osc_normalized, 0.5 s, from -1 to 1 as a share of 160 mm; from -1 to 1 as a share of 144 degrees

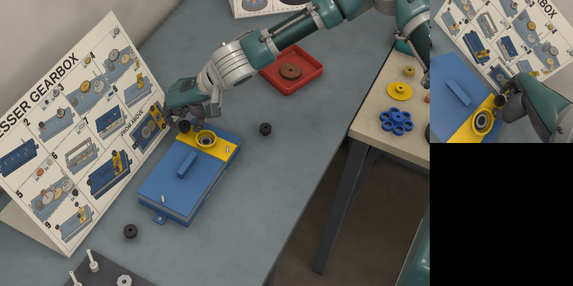R 621 -165 77, 0 -1 -100, 95 30 -1, 23, tips 15 21 124, 15 73 126, 6 43 74, -10 40 65, -22 39 59. Base. Camera 171 486 1043, 30 -53 -79, -87 -50 0

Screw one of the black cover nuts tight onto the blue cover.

[-0.001, 0.001, 0.005, 0.001, 0.000, 0.210, 0.52, 0.000, 0.000, 0.000, 0.000, 0.000, 0.000, 0.000, 0.000, 0.000, 0.000, 0.000, 0.000, 0.000, 0.000, 0.000, 0.000, 0.000, 0.000]
